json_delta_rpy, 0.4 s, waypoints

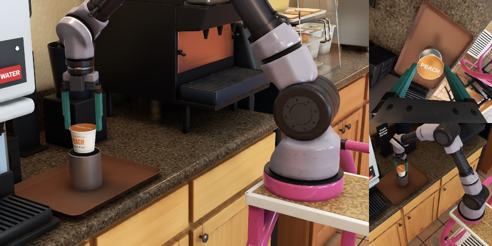R 356 -643 166, 0 0 -100, -42 91 0, 71. Camera 1451 406 642, -79 -53 -30, -56 83 0

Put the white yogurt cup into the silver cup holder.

{"arm": {"position": {"x": -1.5, "y": -0.2, "z": -26.8}, "grip": 0.81}}
